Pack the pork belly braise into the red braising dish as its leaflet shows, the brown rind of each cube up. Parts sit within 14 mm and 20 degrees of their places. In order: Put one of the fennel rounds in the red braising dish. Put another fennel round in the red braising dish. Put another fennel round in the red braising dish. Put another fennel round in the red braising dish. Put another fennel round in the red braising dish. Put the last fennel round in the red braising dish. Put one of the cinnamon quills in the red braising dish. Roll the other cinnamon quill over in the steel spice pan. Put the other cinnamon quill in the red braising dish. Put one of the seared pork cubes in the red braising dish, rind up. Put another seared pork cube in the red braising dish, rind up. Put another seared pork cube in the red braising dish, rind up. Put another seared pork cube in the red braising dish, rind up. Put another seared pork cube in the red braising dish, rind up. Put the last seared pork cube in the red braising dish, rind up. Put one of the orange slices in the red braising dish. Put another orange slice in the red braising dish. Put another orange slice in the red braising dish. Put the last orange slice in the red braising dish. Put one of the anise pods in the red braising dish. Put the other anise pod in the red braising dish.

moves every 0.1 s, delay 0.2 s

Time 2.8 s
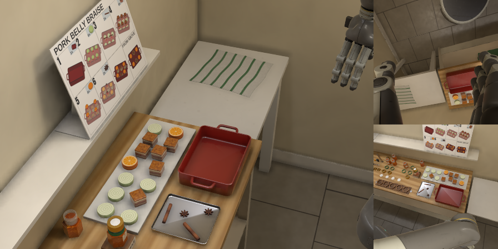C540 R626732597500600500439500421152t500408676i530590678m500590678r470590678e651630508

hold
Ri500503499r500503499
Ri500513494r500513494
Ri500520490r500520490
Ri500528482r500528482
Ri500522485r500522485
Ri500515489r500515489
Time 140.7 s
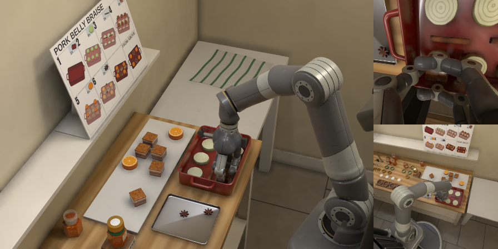C540 R525827578495599484534517593049t500465675i530479641m500538682r470479641e578697530

Rt500504501m500504498
Rt500507502m500502499
Rt500503501m500501499
Rt500499500m500501498
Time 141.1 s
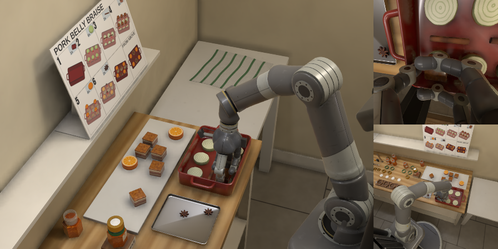C540 R525827578495598484534517593058t500462675i530479641m500544681r470479641e578697530

Rm500501499
Rm500500499
Rm500499499
R500498500
R500489500
R498479501
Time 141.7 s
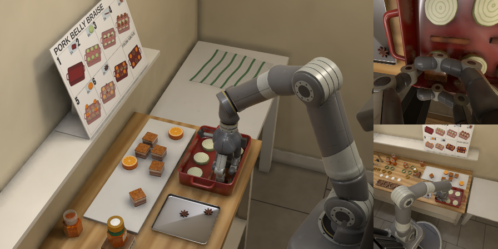C540 R525827578495598484534517593058t500464676i530479641m500545679r470479641e578697530

R490471506500501500500
R479469513
R465479522500501500500
R456493528500502500500
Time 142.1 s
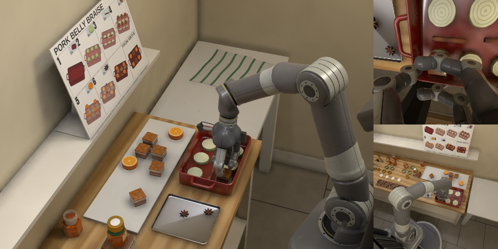C540 R524819579494599484534517592057t500463676i530479641m500544679r470479641e580696528

R451500530500503500500
R451501530
R452500530500502501500
R452501530500503501500
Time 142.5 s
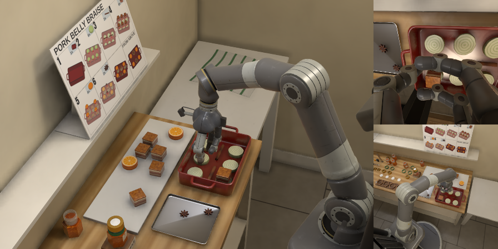C540 R506813591494599484537517591057t500463676i530479641m500544679r470479641e569702535

R454501529
R458501526500502501500
R468501520
R479501514
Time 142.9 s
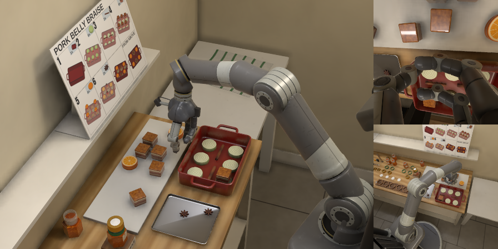C540 R485813604494598484540517590057t500463676i530479641m500544679r470479641e554717546

R489500507
hold
hold
R500500500
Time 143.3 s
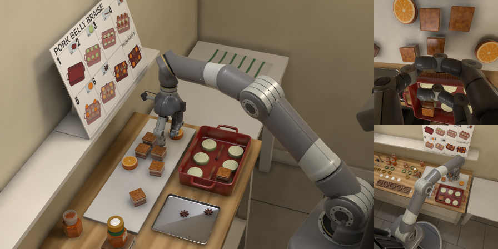C540 R475813610493598484541518590057t500463676i530479641m500544679r470479641e547727552

R499501500
R495506499
R491512498501500500500
R487520497
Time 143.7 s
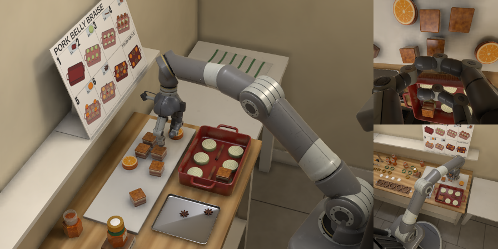C540 R475813610493598484541518589057t500463676i530479641m500544679r470479641e547727552

R485525497
R488524498
R493520499
R498514499
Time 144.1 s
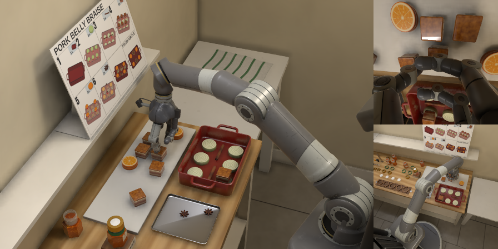C540 R470821609493599484541517590057t500463676i530479641m500544679r470479641e543732552

R499511500
R500506500
hold
hold
